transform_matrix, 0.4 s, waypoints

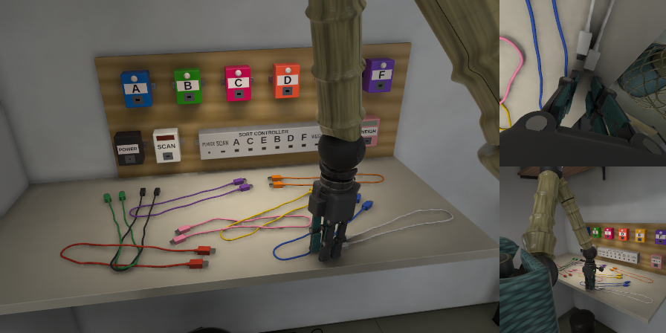R 270 -592 22, 7 3 -100, -47 88 -1, 23. Base. Camera 386 39 527, 6 -89 -44, -100 -6 -3
matrix: -0.882 -0.467 0.067 0.270 -0.466 0.884 0.027 -0.592 -0.072 -0.007 -0.997 0.022; gripper: 0.023
base: 0.000 0.000 0.000

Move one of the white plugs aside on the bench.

matrix: -0.886 -0.459 0.070 0.265 -0.458 0.888 0.035 -0.597 -0.078 -0.001 -0.997 0.020
